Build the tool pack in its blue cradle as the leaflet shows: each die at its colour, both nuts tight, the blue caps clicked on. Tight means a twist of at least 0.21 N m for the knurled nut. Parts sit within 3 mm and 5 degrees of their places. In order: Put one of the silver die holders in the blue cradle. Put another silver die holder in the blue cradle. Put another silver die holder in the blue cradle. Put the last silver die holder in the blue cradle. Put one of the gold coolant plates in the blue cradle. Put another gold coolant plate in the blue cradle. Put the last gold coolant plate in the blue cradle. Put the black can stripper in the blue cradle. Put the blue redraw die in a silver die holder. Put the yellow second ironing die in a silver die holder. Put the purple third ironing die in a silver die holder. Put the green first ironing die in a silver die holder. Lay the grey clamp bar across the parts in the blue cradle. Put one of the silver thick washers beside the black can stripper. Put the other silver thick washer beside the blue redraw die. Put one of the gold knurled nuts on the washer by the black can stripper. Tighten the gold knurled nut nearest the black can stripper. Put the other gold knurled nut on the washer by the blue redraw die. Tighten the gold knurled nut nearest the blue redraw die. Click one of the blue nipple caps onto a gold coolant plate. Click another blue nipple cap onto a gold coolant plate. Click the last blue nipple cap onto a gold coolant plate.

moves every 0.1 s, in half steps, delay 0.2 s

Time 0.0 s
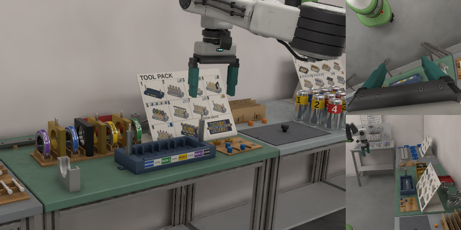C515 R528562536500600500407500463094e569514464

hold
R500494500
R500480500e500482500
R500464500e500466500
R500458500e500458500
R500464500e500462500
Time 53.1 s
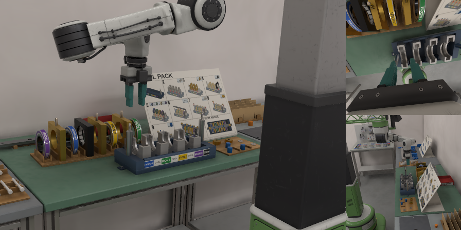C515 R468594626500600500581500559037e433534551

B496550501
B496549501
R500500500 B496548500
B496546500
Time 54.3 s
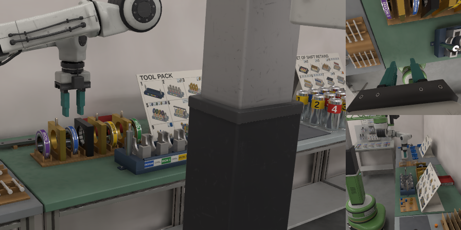C515 R427594590500600500581500559037e392534515

B499509500
B500504500
hold
hold
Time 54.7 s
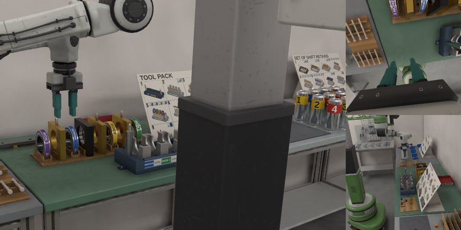C515 R423594587500600500581500559037e389534512

hold
R491502524500500500497
R481504549
R472506573500502500500
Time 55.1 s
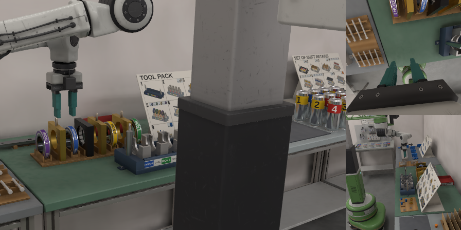C515 R423594587500600500580500559037e388534512

R465508587
R461510597500502500500
R461510602500504500500
R461510602
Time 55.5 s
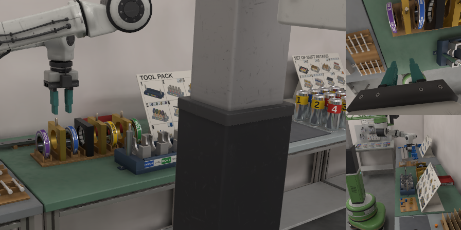C515 R415596607500600499581500558034e383536531

R463510596503502501500
R467512581
R474514563501502502500
R485524538
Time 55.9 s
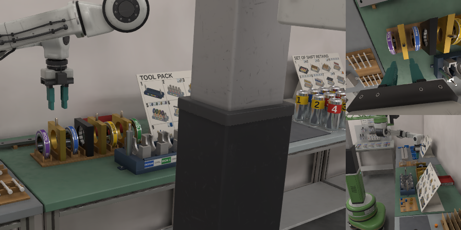C515 R407599627501600500582500557034e382537548

R491530519
R496522506
hold
hold
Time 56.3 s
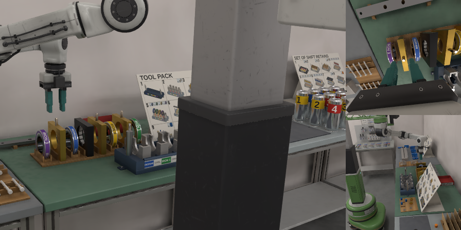C515 R405604632500600499583500556034e383539553

R500498500
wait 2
R502520499
R502542499500502500500
R502552499
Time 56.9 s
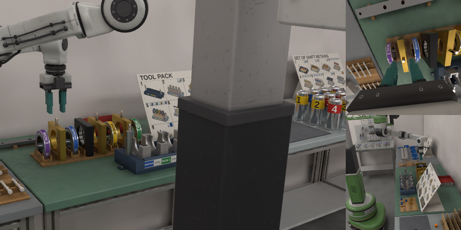C515 R405604633500600500583500556034e383540553

R502550499
R502544499
R502538499500500500466
R500530500
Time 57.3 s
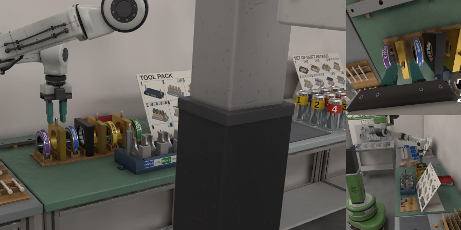C515 R405615632500600500583500556034e385546553

R500522500
hold
hold
R500502500
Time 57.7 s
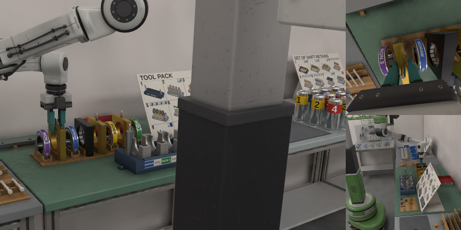C515 R405621632500600500583500556020e386548554

hold
hold
R500470500e491480500
R500436500e485462500
R500400500e481448498
